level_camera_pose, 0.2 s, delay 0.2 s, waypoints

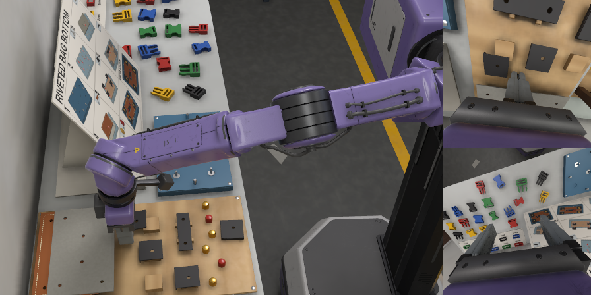R -140 744 1304, 0 100 0, 4 0 -100, 94. L -179 973 722, 0 100 0, 11 0 -99, 4. Base. Camera 1848, 1 71 70, 100 -1 0
R465686576500600500504500400094 L455743430500600500511500401004 B500500500

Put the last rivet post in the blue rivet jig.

L456738433499600500511500401000 B499500500
